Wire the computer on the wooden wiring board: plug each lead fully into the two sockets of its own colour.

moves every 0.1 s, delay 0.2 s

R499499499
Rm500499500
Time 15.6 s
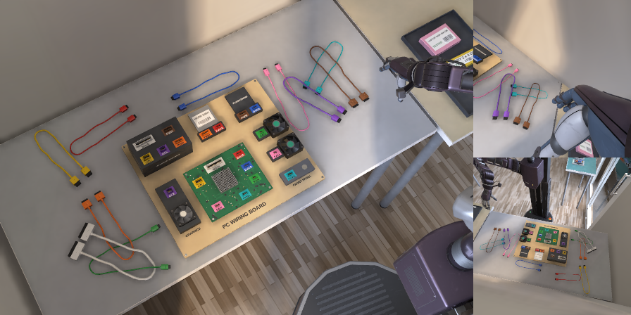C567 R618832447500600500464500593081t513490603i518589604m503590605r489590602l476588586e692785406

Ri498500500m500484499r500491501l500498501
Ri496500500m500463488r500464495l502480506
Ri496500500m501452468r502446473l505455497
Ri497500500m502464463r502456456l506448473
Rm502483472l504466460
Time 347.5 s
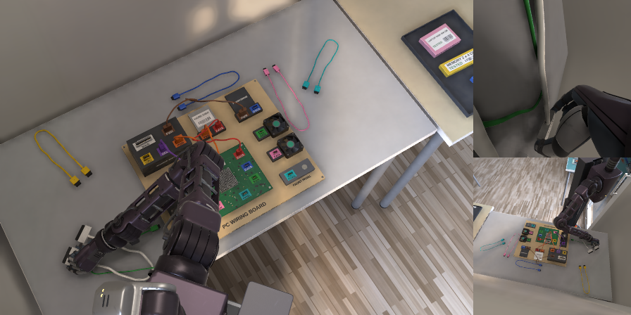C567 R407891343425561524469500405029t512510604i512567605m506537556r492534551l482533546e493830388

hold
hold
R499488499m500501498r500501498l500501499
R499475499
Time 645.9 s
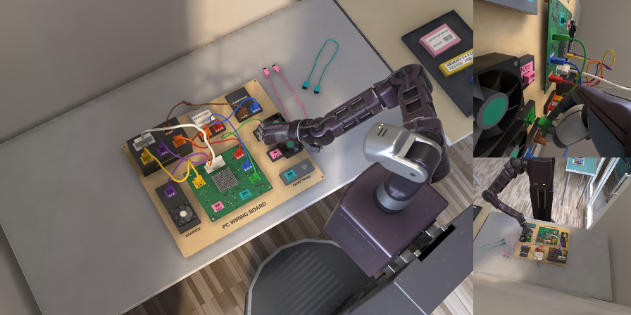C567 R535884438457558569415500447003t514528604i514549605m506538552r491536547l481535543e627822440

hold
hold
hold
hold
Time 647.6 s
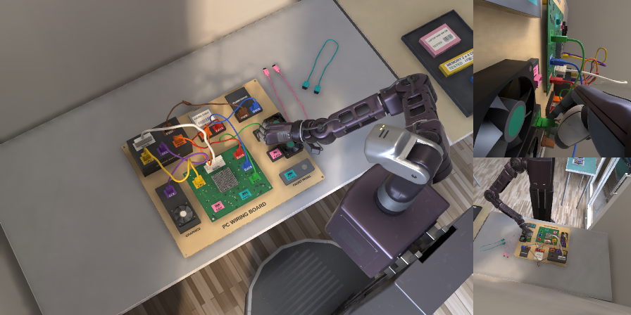C567 R536887438452561563416488448000t508531603i513550606m506538552r491536547l481536543e631827436

R501507502496500500500
R502507502493500501500e504501499
R503507502491500501500t513529484i507468481
R502507502491500501500t507529485i507467480
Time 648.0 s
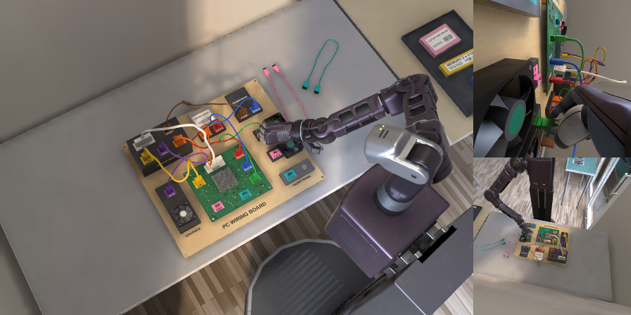C567 R536887438451562561416485448000t508531603i513550606m506538552r491536547l481536543e632827436

R502507502491500501500t508530484i508465479
R502507502492499501500
R502507502495500501500
hold
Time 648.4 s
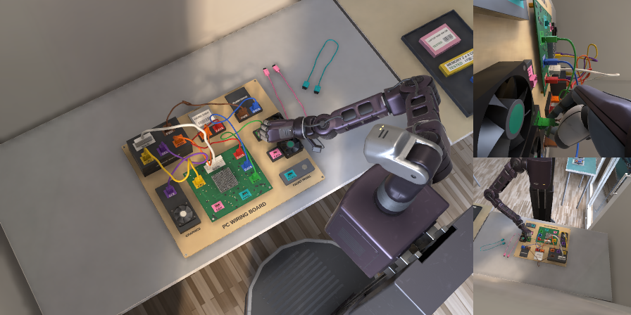C567 R536888438448567553417476450000t507532602i513551606m506538552r491536547l481536543e635828434

R501506502499500499500
hold
hold
R501506501
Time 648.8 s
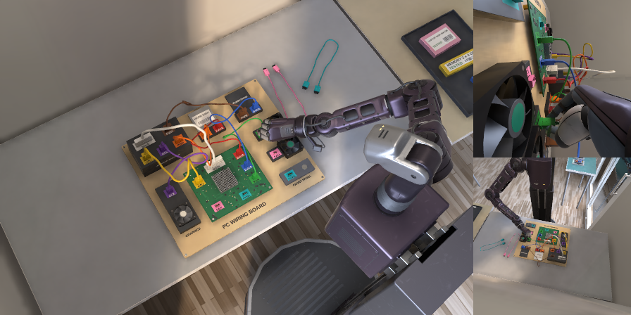C567 R537888438447568550418473450000t507534602i513552606m506538552r491536547l481536543e636829433

hold
hold
R501507501499500500500
R500507501
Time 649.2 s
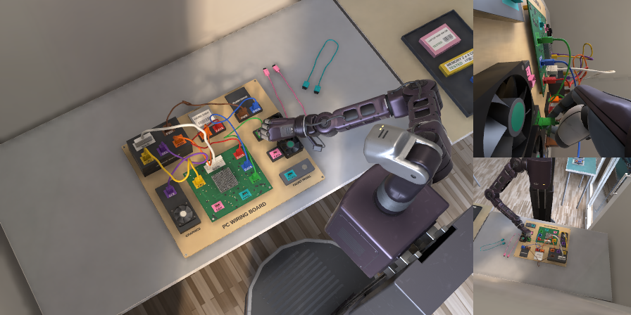C567 R537888438447568550418473450000t507534602i513552606m506538552r491536547l481536543e636829433

R498504500502500495500
R497500499506500488500
R498498499507500485500
R498498499507500486500
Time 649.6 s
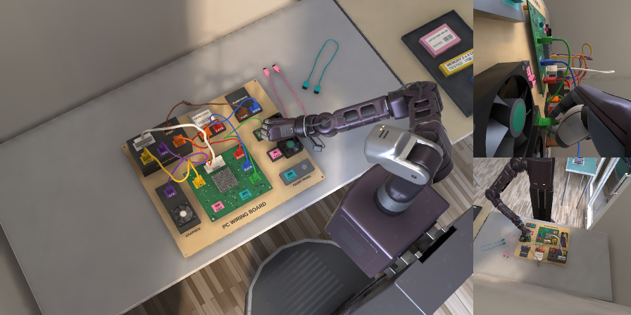C567 R537887438449569552417476450000t508533602i513552606m506538552r491536547l481536543e632825437

R499498499505500491500
R500499499
hold
R501500499500501499500
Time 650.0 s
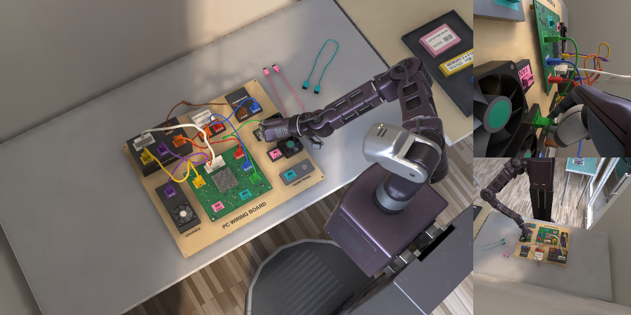C567 R536887438459571557415493448000t511531603i513551606m506538552r491536547l481536543e626818442

hold
hold
R500500499500500500500t506530484i508465480
R501498499t504521490i505474487m500500502r500499501l500499501
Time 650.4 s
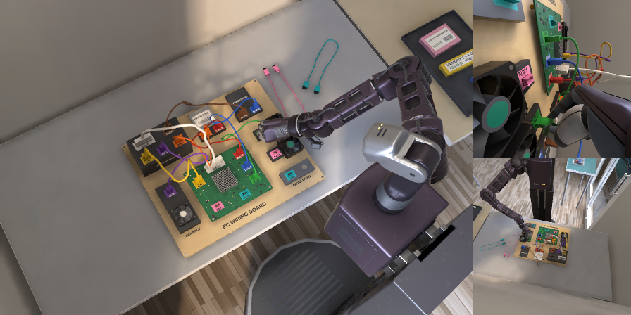C567 R536887438460572558414494449001t511531603i513551606m506538552r491536547l481536543e625817443

R503490495t502503499i501493497m500499504r500499503l501498504
R506481491t502489501i500508500m499499508r500497506l501498506
R507468490t501487501i499510500m499499505r500498506l500499503
R504462493t501487501i499512500l500500501
R501467496t500493500i499506500m500500502r500500503l500500501
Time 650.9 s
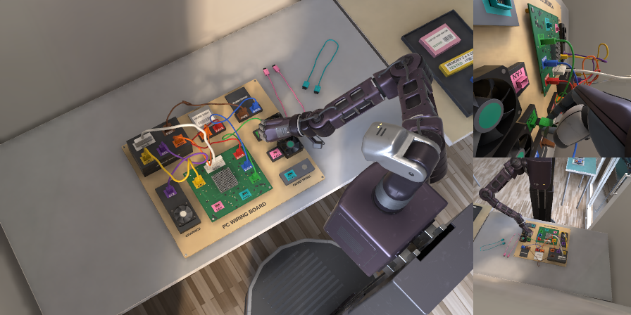C567 R537883437460572557414494449004t512528604i513551605m506537556r492535550l482534546e627815443

R499476498t500499500i500501500
R499488499
Rm500500502l500500501
hold
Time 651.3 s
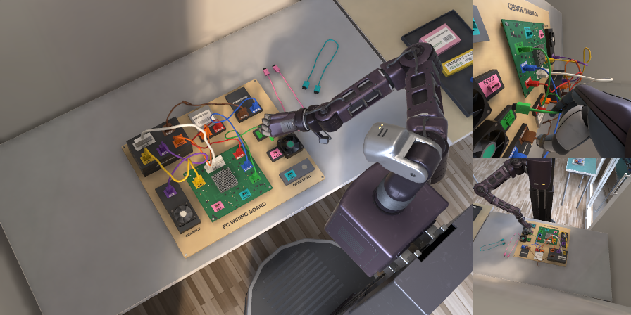C567 R538869435460572558414494449019t513517604i512562606m505536560r492534555l482533549e629806446

hold
hold
R499499499
hold
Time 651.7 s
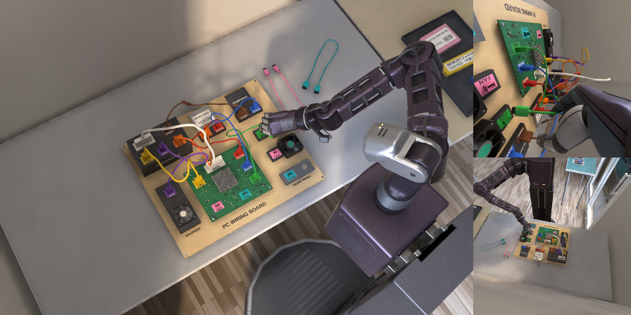C567 R539869435460572558414494449018t513518605i513561606m505536562r492534556l482533549e629806446

hold
hold
R497501497500497500500
R494502496500493500500
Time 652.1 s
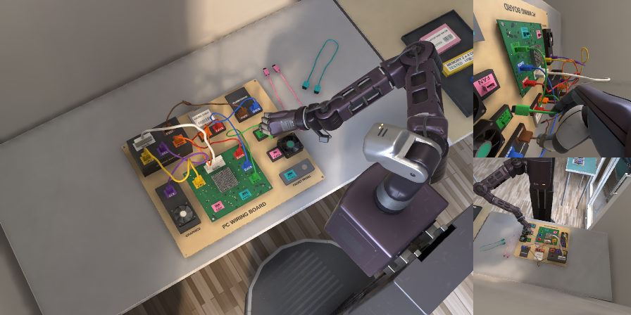C567 R538869435460572558414494449018t513518605i513561606m505536562r492534556l482533549e629806446

R492503496501489500500
R493503496500486500500
R494503496500484500500
R495503497500483500500
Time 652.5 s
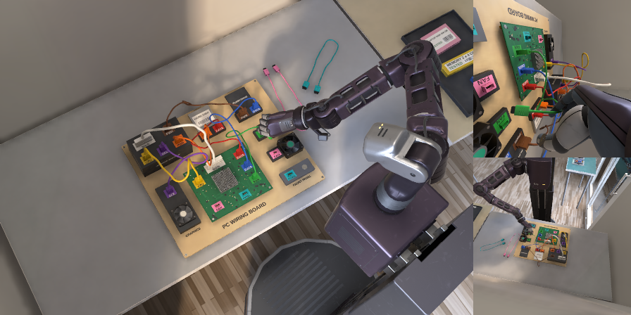C567 R536870434454571553421494439018t513518605i513561606m505536562r492534556l482533549e627805447

R496504497500483500500
R496503498500484500500
R496504498500484500500
R496505498500483500500
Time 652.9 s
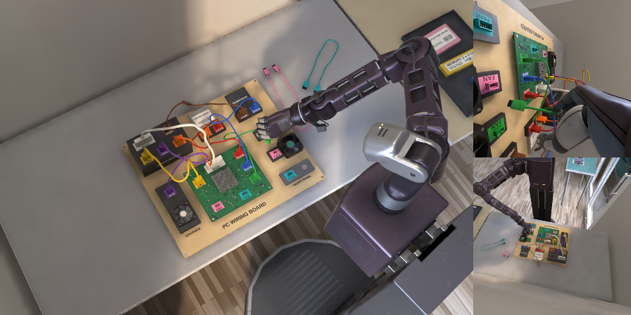C567 R534871433444571542435494424018t513518605i513561606m505536562r492534556l482533549e626803447

R496506498500483500500
R496506498500484499500
R496508497500486499500
R495510497500489500500
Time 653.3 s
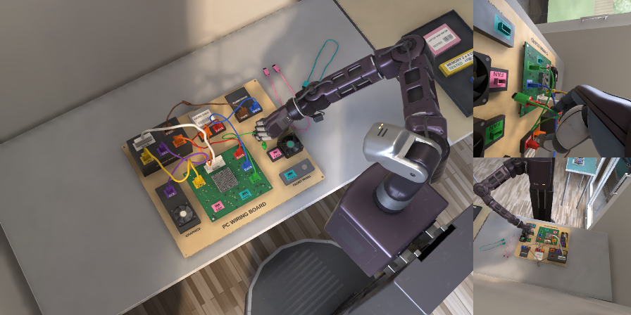C567 R532873432435571527455494411018t513518605i513561606m505536562r492534556l482533549e622803448

R496510497500494500500
R497508497
R498505497500499500500
hold
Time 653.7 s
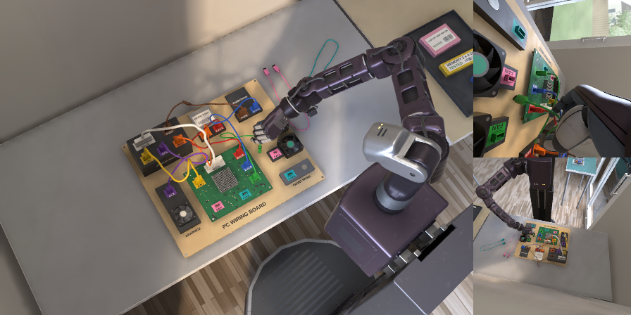C567 R530877431432571517470494405018t513518605i513561606m505536562r492534556l482533549e618805448

hold
hold
hold
hold
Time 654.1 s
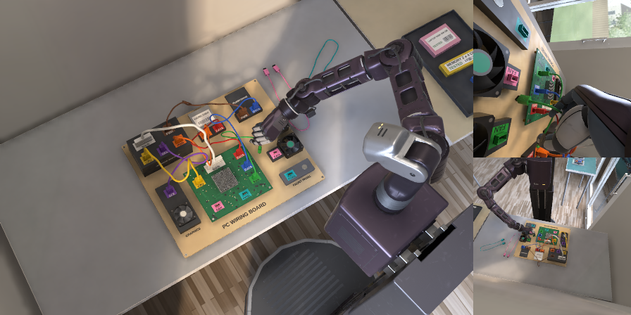C567 R530878430432571516471494404018t513518605i513561606m505536562r492534556l482533549e617806447

hold
R502504497501498501500
R503508496502496502500
R504510495502496503500
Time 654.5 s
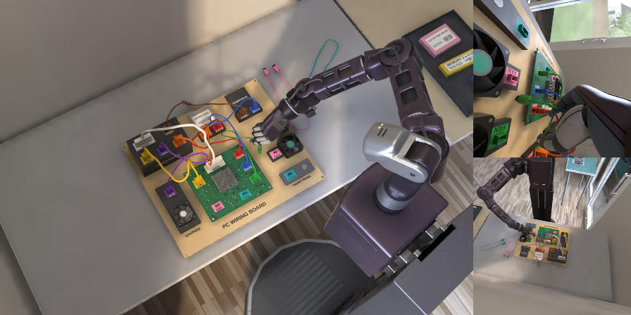C567 R530878430432571516471494404018t513518605i513561606m505536562r492534556l482533549e617807447

R504509495501496503500
R503506496501497502500
Rm500501501
R499500499
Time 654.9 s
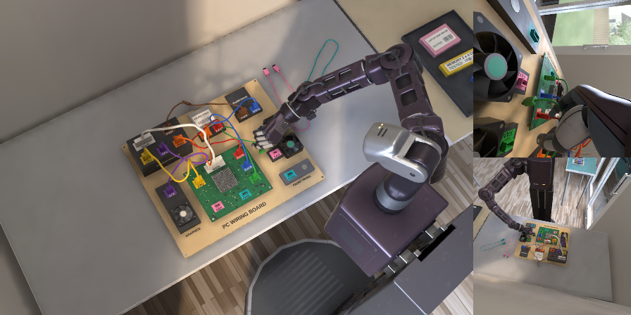C567 R532882429428568513477495403018t513518605i513561606m505536562r492534556l482533549e618811446

R499500499
hold
hold
R498498502500501500500
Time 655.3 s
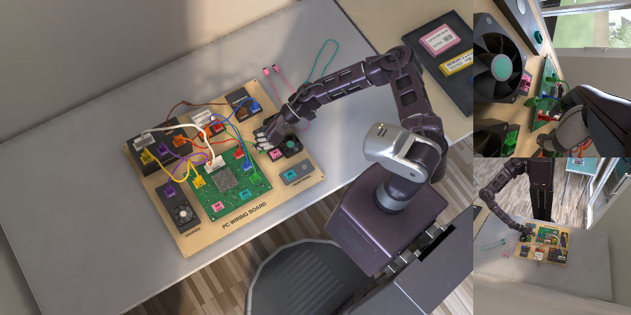C567 R532883428428568513478495403018t513518605i513561606m505537563r492534556l482533549e618811446

R496497505500502500500
R494496508500505500500
R493496509500508500500
R492499510500510500500
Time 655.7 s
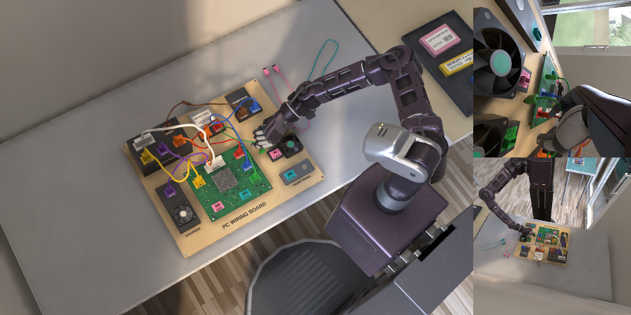C567 R530882431428568515475495403018t513518605i513561606m505537563r492534556l482533549e618811446

R493503510500510500500
R494505510501509500500
R495506508501507500500
R496505506500504500500
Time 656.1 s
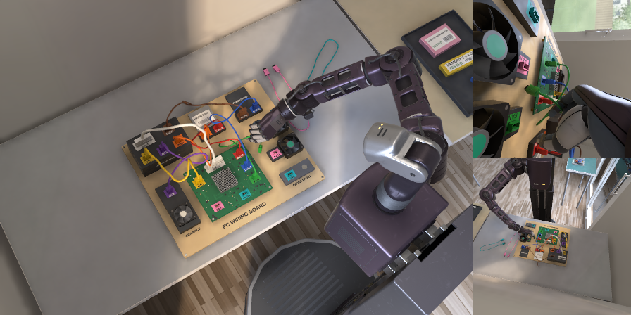C567 R528882435431568524463495407018t513518605i513561606m505537563r492534556l482533549e618812446

R497504504
R498502502
hold
hold
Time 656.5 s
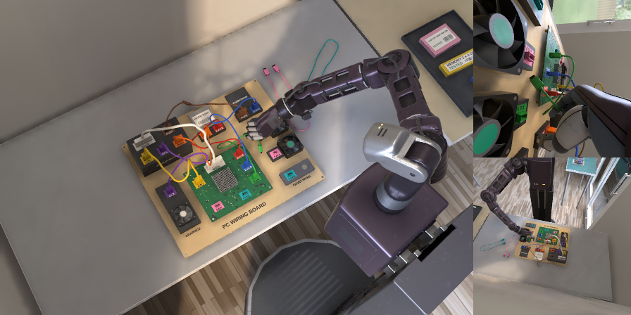C567 R526884438432568527458495409018t513518605i513561606m505537563r492534556l482533549e617814445

hold
hold
hold
hold
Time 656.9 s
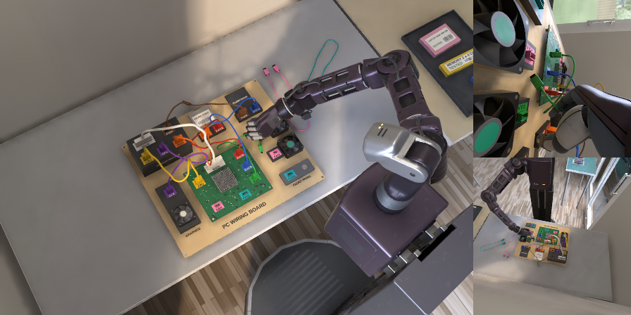C567 R526884438432568527458495409018t513518605i513561606m505537563r492534556l482533549e617814445

hold
hold
R501500498499502497500
R502501497497503494500
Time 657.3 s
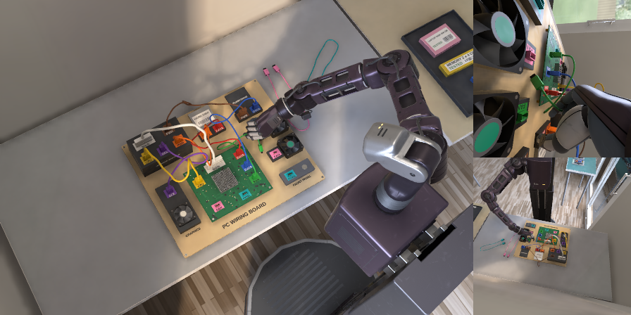C567 R526884438432568527458495409018t513518605i513561606m505537563r492534556l482533549e617814445

R502501497494505490500
R501500497492506487500
R500499497492506486500
R500499498492506486500
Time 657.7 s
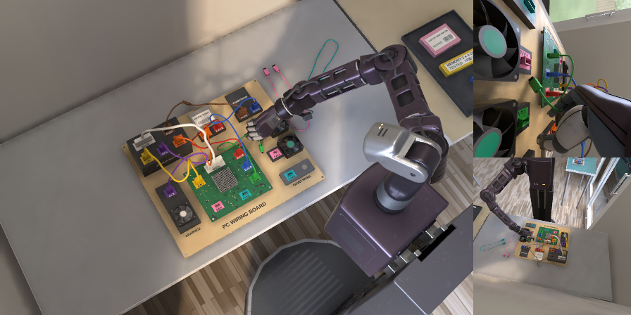C567 R527885437441576526453494412018t513518605i513561606m505537563r492534556l482533549e614811446

R500499498492507486500
R500498498492507486500
R500498498492507486500
R500497498492506486500
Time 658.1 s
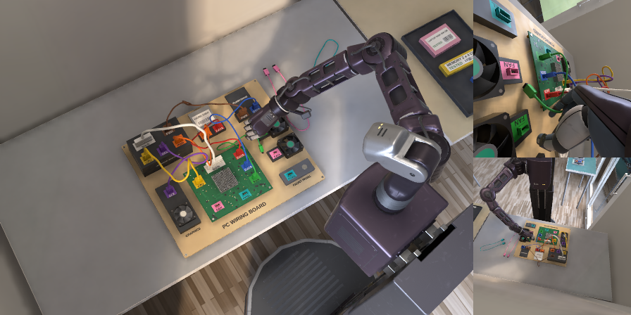C567 R528885437460589521444494418018t513518605i513561606m505537563r492534556l482533549e605801448

R499497498492506486500
R499496497492506486500e477485495
R500495497492506487500e484490496
R500494497493506489500e487490496
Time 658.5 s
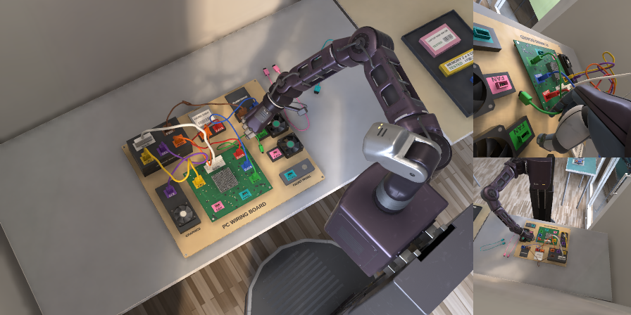C567 R529885436480597513435497424018t513518605i513561606m505537563r492534556l482533549e594793447

R501494496496504493500e494492498
R501494495e499495500
R501496496
hold
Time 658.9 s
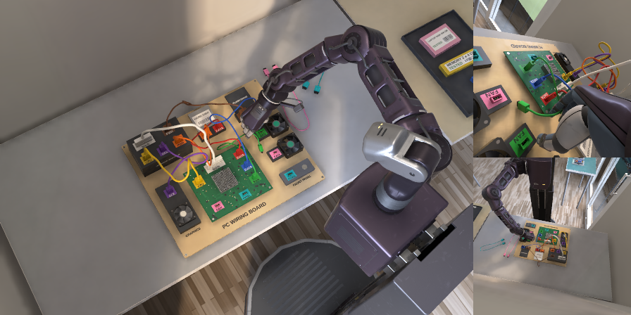C567 R529883435494600506430500428018t513518605i513561606m505537563r492534556l482533549e589789446

hold
hold
hold
Rt500505500i500494500
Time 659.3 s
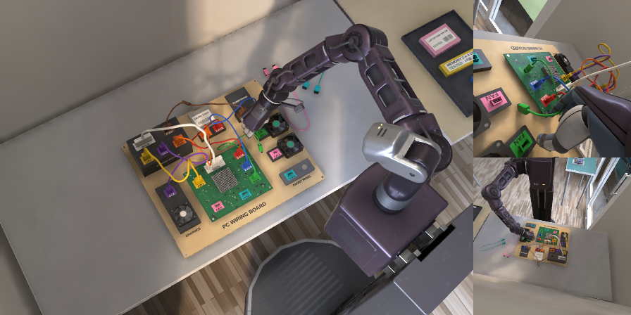C567 R530882434494600506430500428018t513518605i513561606m505537563r492534556l482533549e589788446

hold
Rt500505500i500494500
Rt500501500i500498500
Rt501510497i502489497m500500498r500500499l501500500
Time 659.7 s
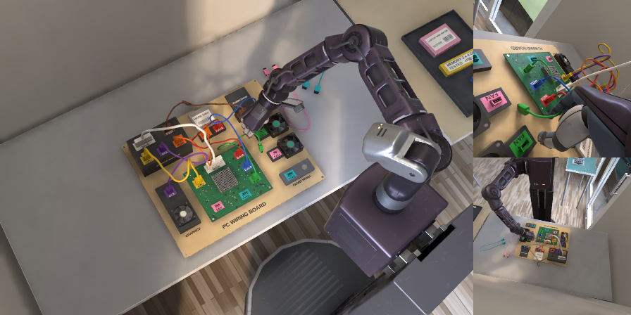C567 R530882434494600506430500428012t513522605i513556606m505537563r492534556l482533549e589788446

Rt500503500i500498500m500500499r500501500l501500501
R500498499t500509498i501490497m500500499r500500499l501500500
R500496499t499498501i499504501m500500501r500500501l500500501
R501492498e504495502
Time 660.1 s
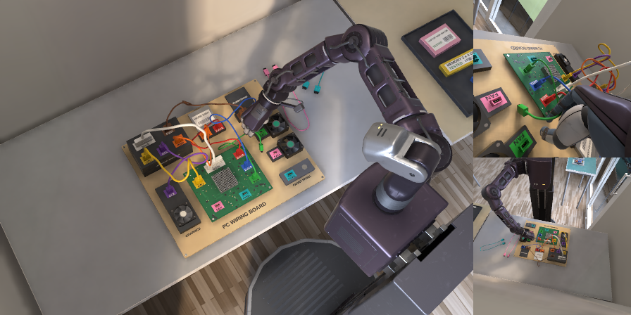C567 R529882434494600506430500428003t513528604i514550605m505537562r492534555l482533550e589788446

R502488498e509493503
R503484498e509491503
R504481498e510488503
R504483497t500499500r500500499e509488502
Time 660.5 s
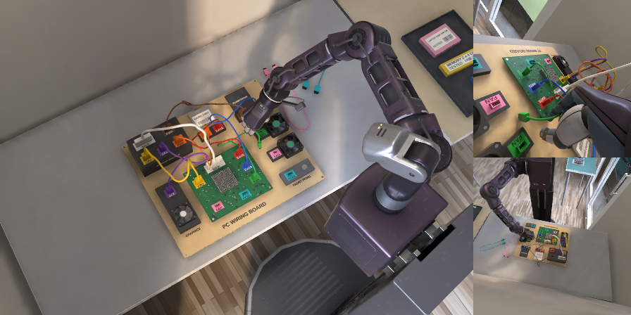C567 R530877434494600506430500428006t512526604i513553605m505537563r492534556l482533550e592785447

R503486498e508492502
R502491498e504495501
R500495499e503499501
Re500500500
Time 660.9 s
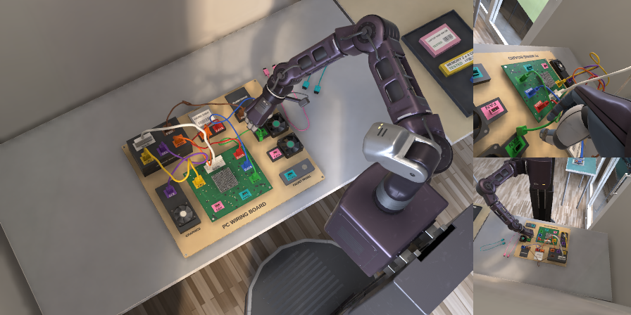C567 R532872434494600506430500428007t512526604i513553605m505537563r492534555l482533550e594781447

hold
hold
hold
hold
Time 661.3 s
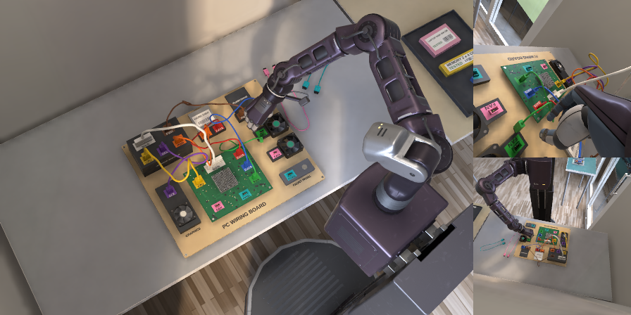C567 R532871434494600506430500428007t512526604i513553605m505537563r492534555l482533550e595781447

hold
hold
hold
R505501498502496502500t500494500i499506500e510506503
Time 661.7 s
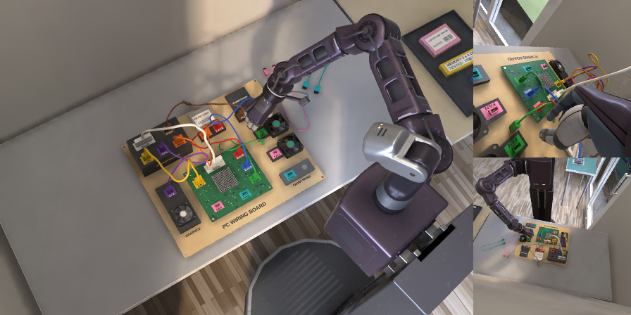C567 R532871434494600506430500428007t512526604i513553605m505537563r492534555l482533550e595780447

R510502498503493504500
R512503499505489507500i500505500
R510504499506487509500
R508503499506486509500i500501500
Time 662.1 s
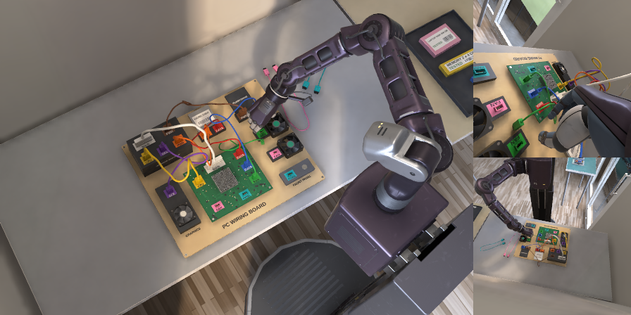C567 R535872434488599509437499422015t512520604i512558605m505537563r492534555l482533550e600783449

R508503498506485509500
R507502498506485509500
R506502498506485509500
R506502498506485509500
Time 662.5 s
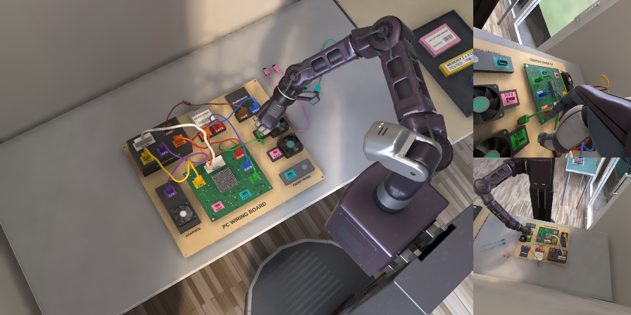C567 R537874434474596513453499412016t512520604i513559605m505537563r492534555l482533550e605786450

R505503498506485509500
R505504498506485509500
R504503498506486510500
R504504498506486510500
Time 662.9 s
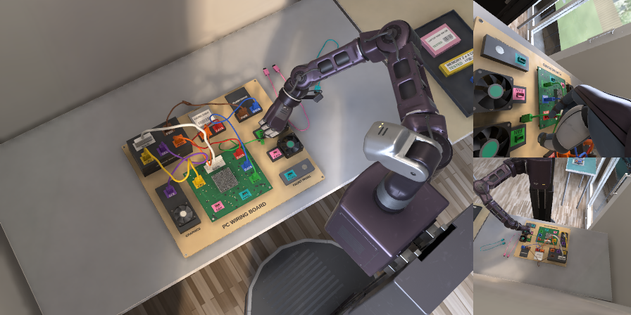C567 R539874434459590513473502404016t512520604i513559605m505537563r492534555l482533550e611791450

R505504498506485509500
R504505497506485509500
R504505497506486509500
R503505498506486509500
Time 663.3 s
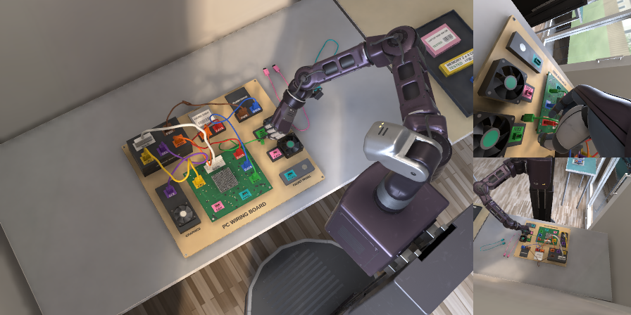C567 R541876433442581509496509400016t512520604i513559605m505537563r492534555l482533550e616797449

R503506497506486509500
R503508496506486509500
R503509496506488508500
R503511495504492505500
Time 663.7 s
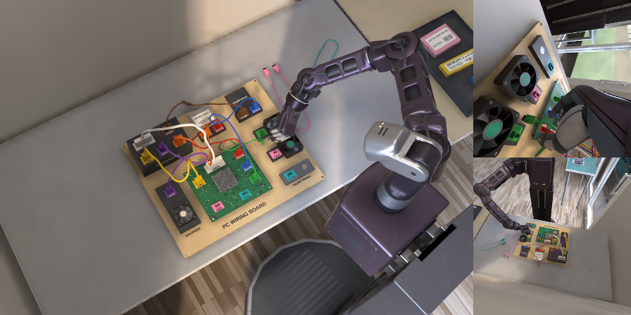C567 R542879432431572503514518403016t512520604i513559605m505537563r492534555l482533550e619802448

R502511493502496502500
R501507494
hold
R500500499
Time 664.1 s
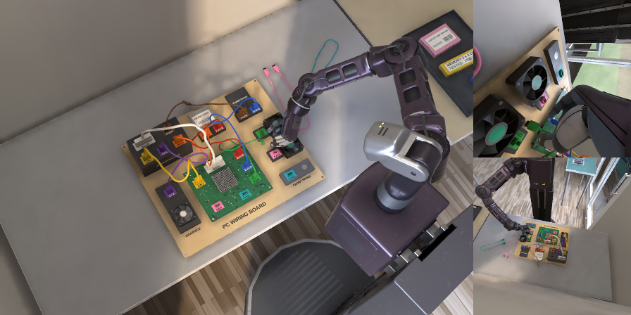C567 R542883430427569500521522405016t512520604i513559605m505537563r492534555l482533550e619805447

hold
R499501499499500500500
R493507500494501500500
R488513501490502499500
R487513500492502499500
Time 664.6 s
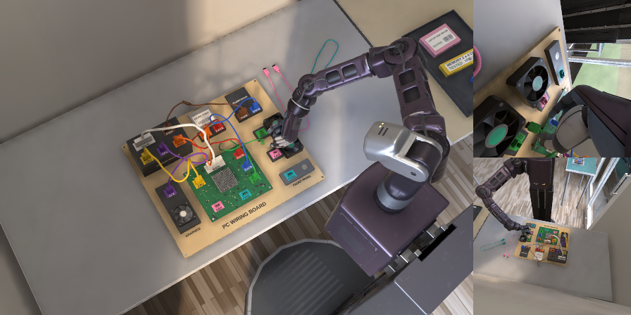C567 R542883430427569499521521405016t512520604i513559605m505537563r492534555l482533550e618807447

R490509499497501500500
R494505498
R497503498
hold
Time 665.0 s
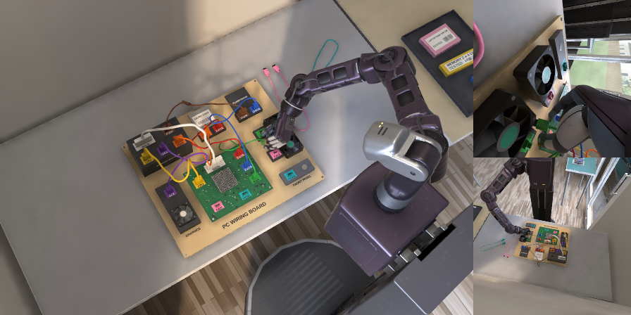C567 R538888430428569494519512403016t512520604i513559605m505537563r492534555l482533550e613812445

R499500499
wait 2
Rt500504500i500495500
hold
Rt500504500i500495500
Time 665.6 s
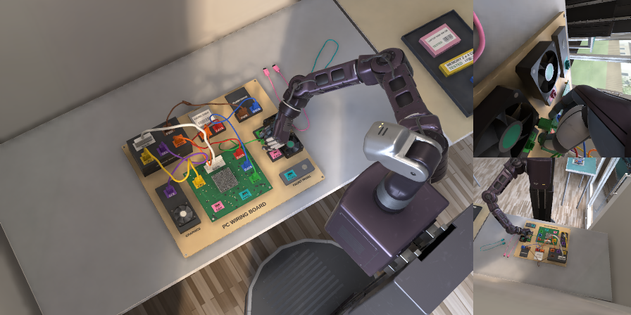C567 R537889430428569494519512403016t512520604i513559605m505537563r492534555l482533550e613813445

Rt500504500i500495500
Ri500495500
Rt500503500i500495500
Rt500503500i500494500
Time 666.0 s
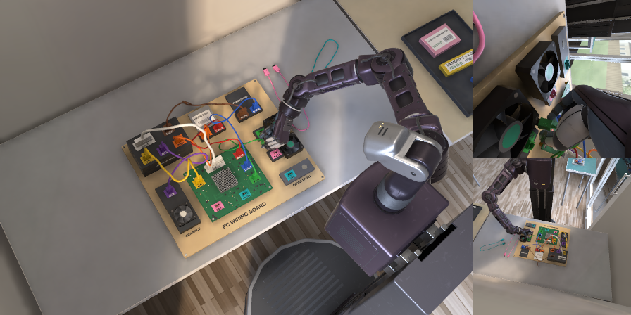C567 R537889430428569494519512403008t512524604i513553605m505537563r492534555l482533550e613813445

Rt501500500i500498499
Rt501508498i502491497m500500499r500500499l500500499
Rt502516494i503485493m500500497r500500497l500500498
Rt502521492i504481491
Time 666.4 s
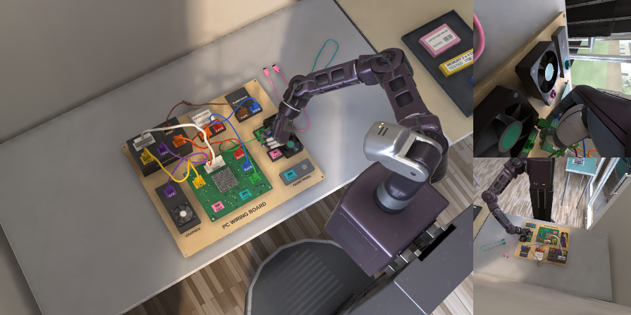C567 R537889430428569494519512403005t513525605i513549606m505537563r492534555l482533550e613813445

Rm500500497l501500498
R500498499i504481492m500500497r500500498l501500498
R500496499r500500498
R500493499m500500497r500500498l500500498
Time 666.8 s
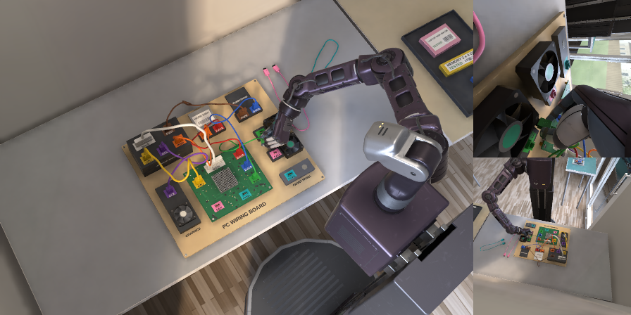C567 R537889430428569494519512403003t513527604i513548605m505537560r492534553l482533548e613813445

R500489499
R500490499i504481491m500500498r500500498l500500498
Rm500500498r500500498
R499498499
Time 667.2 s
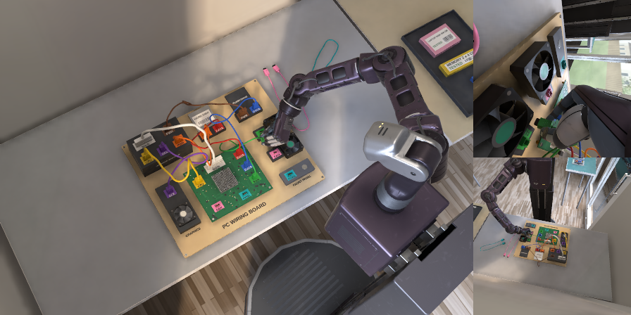C567 R537886430428569494519512403003t513527604i513548605m505537556r492534550l482533546e614810446

Rm500500498r500501498l500501498
hold
hold
R500496500500506501500
R499493502499512503500m500500499r499501500l500501499
